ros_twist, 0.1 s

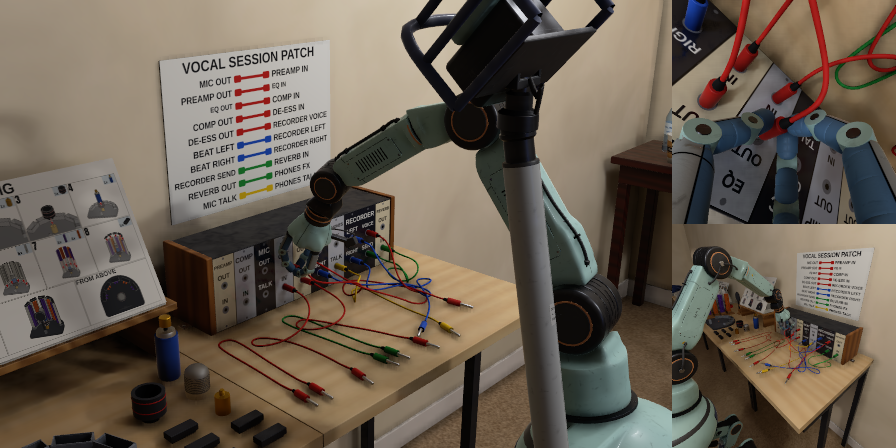R 590 83 106, 47 -1 -88, -21 97 -12, 7, tips 0 -17 146, 9 6 144, -4 6 144. Base. Camera -597 1187 782, 65 -68 -33, -72 -69 0

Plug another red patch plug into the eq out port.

twist: {linear: {x: 0.024, y: 0.006, z: -0.001}, angular: {x: 0.00, y: 0.00, z: 0.00}}
gripper: {position: 0.008}
thumb: {thumb_x: 0.000, thumb_y: 0.023, thumb_z: -0.013}
index: {index_x: -0.013, index_y: -0.012, index_z: -0.022}
middle: {middle_x: -0.004, middle_y: -0.012, middle_z: -0.014}
cmd_vel: {linear: {x: 0.000, y: 0.000}, angular: {z: 0.00}}
